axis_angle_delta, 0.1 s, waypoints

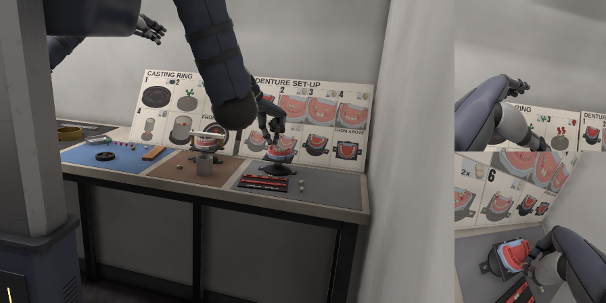R 468 -371 105, -12 -15 -98, 58 -81 6, 0, tips 15 39 124, 16 55 126, 7 43 67, -10 41 59, -21 40 53. L 562 36 394, 39 -74 -55, -92 -26 -29, 96, tips 15 12 123, 21 -106 124, 4 -106 125, -13 -107 122, -28 -104 102. Base. Camera -594 -497 410, 92 23 -31, 25 -97 3

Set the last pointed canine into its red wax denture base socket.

right position: 0.5 -0.3 -0.4; rotation: -0.79 -0.59 -0.17 0.3; thumb: 0.1 0.6 -0.2; index: 0.1 -0.6 -0.2; middle: 0.0 0.0 0.0; ring: 0.0 0.0 0.0; little: 0.0 0.0 0.0
left position: -0.1 0.0 0.0; rotation: -0.62 -0.53 -0.58 0.1
base: 0.0 0.0 0.0
